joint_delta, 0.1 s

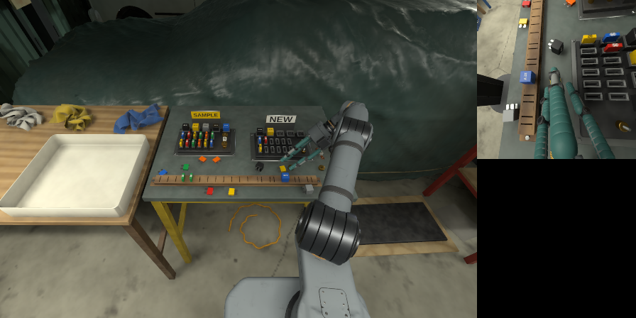R joints 5 21 77 40 -5 115 157, 629 -35 44, -16 68 -72, 77 54 34, 44. Torso joints 784. Base. Head 0 49. Camera 18 169 756, 66 0 -75, 0 -100 0

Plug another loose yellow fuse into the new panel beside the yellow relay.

R489515498514506487499500 B500500500
